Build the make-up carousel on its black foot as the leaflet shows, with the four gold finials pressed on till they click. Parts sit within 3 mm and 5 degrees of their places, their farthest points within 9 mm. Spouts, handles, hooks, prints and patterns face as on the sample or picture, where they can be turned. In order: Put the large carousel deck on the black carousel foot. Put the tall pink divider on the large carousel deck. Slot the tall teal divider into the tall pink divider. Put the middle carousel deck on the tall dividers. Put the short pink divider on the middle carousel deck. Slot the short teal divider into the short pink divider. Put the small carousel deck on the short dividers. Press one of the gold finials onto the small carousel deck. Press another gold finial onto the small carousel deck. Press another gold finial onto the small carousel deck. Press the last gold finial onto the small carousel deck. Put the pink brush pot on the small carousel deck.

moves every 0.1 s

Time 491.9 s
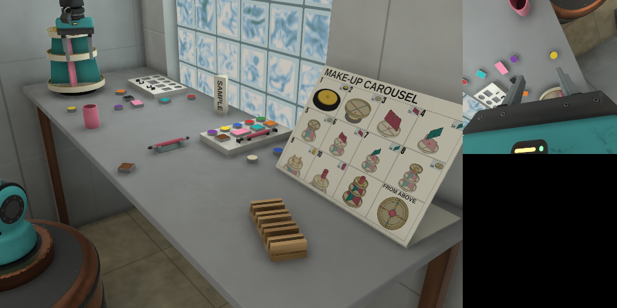C525 R373582605499600499404499473062

R529535427499497499500
R527535429499497499500
R524535435
R518532449499498499500
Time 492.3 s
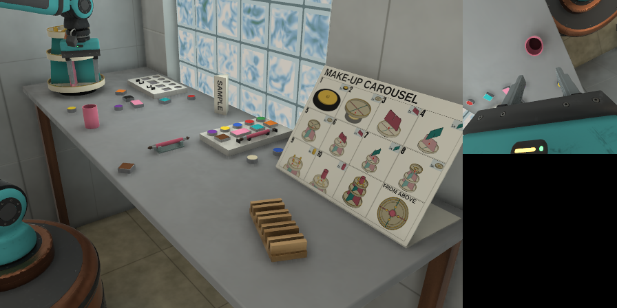C525 R384596579499600499405499470062

R513527466
R507517483
hold
R501501498500500500500
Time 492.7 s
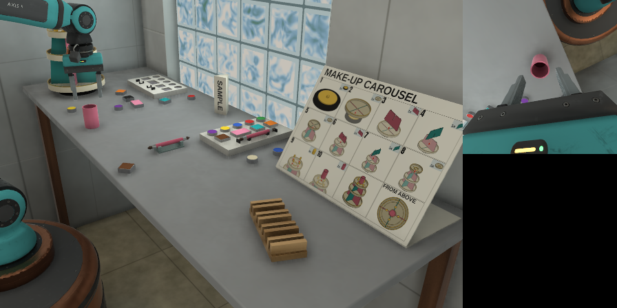C525 R387603570500600499405500469062

hold
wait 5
R499499499
hold
R498499499
